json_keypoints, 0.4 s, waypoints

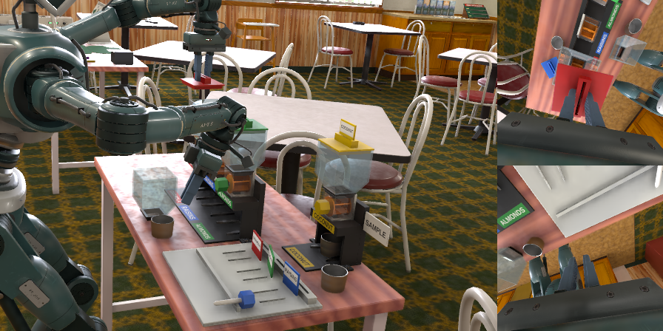R 322 -355 166, -37 9 -92, -23 -97 0, 13. L 485 62 353, 0 0 -100, -99 -12 0, 18. Base. Camera -74 -1553 667, 39 87 -31, 92 -38 8
{"right": {"points": [366.0, -365.4, 276.9, 325.3, -338.6, 166.0, 317.8, -370.7, 165.9]}, "left": {"points": [485.8, 61.4, 472.8, 466.4, 59.3, 352.9, 504.0, 63.9, 352.7]}, "base": [0.0, 0.0, 0.000]}

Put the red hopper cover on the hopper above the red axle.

{"right": {"points": [393.4, -452.3, 243.2, 355.8, -430.5, 130.1, 351.0, -463.1, 130.2]}, "left": {"points": [502.7, 39.6, 445.3, 488.6, 39.6, 325.2, 517.6, 39.8, 325.4]}}
